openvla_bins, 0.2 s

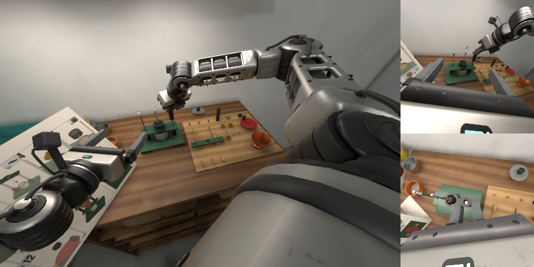R -126 -106 575, -36 28 89, 77 -44 46, 18. L -208 6 368, 10 -56 82, 99 7 -8, 106. Base. Head -44 44. Camera 501, 0 -72 -69

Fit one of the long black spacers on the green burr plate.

128 141 140 128 128 128 0 128 128 128 128 128 128 245 128 128 128 128 128
